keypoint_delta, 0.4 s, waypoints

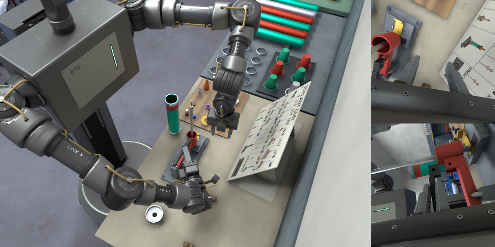R -24 987 571, -22 0 97, 0 100 0, 11. L 114 956 630, 0 100 0, 97 0 -26, 52. Base. Camera 1109, -2 82 58, 100 2 0

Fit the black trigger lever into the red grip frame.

R497494505498525501502505499 L500500500499500499499500499
